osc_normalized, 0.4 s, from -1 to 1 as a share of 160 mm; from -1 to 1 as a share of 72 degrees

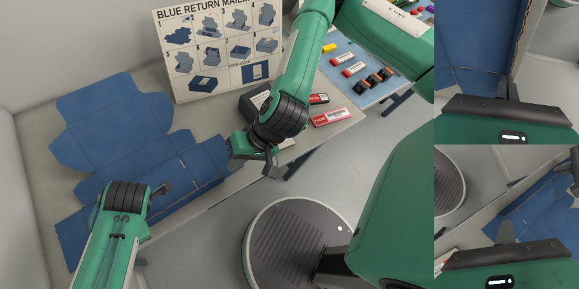R 432 71 132, 24 36 -90, 65 63 42, 0. L 553 340 57, 9 24 -97, -93 37 0, 3. Base. Camera 345 280 690, 25 -38 -89, -82 -58 2

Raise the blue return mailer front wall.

[0.004, 0.012, -0.020, 0.000, 0.000, 0.000, 1.00, 0.000, 0.000, 0.000, 0.000, 0.000, 0.000, 1.00, 0.000, 0.000, 0.000]
